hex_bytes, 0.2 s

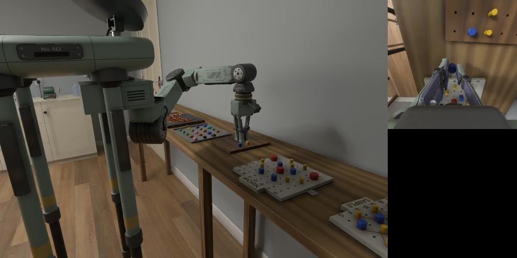R 180 293 874, -1 100 1, 89 0 45, 16. Base. Camera 383, -1 28 96, 100 4 0

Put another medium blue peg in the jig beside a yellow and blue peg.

5F971B8237FB7FD80EFF1800800800
